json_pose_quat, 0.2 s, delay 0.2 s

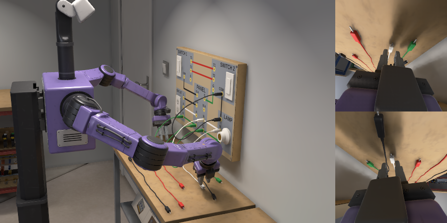R 563 -191 863, 15 50 -85, -99 1 -17, 24. L 570 348 862, 0 -50 -87, 100 -1 0, 21. Camera -63 -1507 1563, 32 91 -27, 94 -33 2
{"right": {"position": [0.563, -0.191, 0.863], "rotation": [0.241, -0.694, 0.667, 0.124], "gripper": 0.024}, "left": {"position": [0.570, 0.348, 0.862], "rotation": [0.183, 0.686, 0.680, -0.184], "gripper": 0.021}}

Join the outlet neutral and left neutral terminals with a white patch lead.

{"right": {"position": [0.562, -0.180, 0.843], "rotation": [0.240, -0.694, 0.667, 0.124]}, "left": {"position": [0.569, 0.337, 0.843], "rotation": [0.184, 0.685, 0.681, -0.183]}}
